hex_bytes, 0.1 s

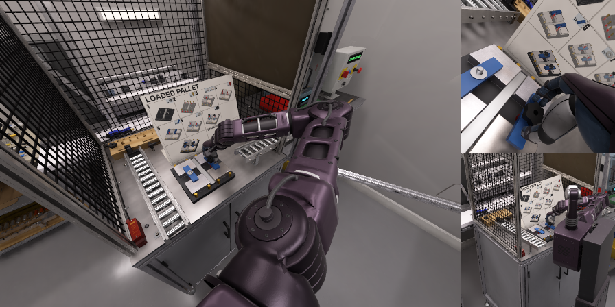R -81 451 451, -1 100 0, -65 0 76, 41, tips 12 12 104, 20 65 105, 4 66 105, -8 36 48, -18 34 44. Base. Head -60 43. Camera 516, 0 68 73, 100 0 0

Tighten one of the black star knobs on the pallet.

8008008008008008007567FD80E8018057F08008027F08018007F9816800800800800800800800800
